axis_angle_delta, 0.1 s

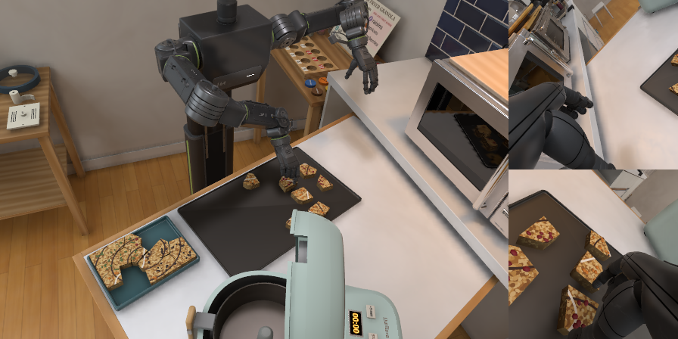R 453 17 52, 0 0 -100, 100 -2 0, 37, tips 12 5 105, 12 73 105, 5 37 62, -9 34 56, -18 33 50. L 401 300 297, 0 -1 -100, -100 0 0, 81, tips 13 10 103, 18 -89 104, 3 -90 105, -11 -90 102, -24 -88 86. Base. Camera 1141 -608 991, -58 40 -71, 53 85 5

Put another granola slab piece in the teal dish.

right position: 0.1 0.0 -0.3; rotation: 0.32 -0.93 0.17 0.1; gripper: 3.7; thumb: 0.0 0.0 0.0; index: 0.0 0.1 0.0; middle: 0.0 0.0 0.0; little: 0.0 0.0 0.0
left position: 0.0 0.0 0.0
base: 0.0 0.0 0.0
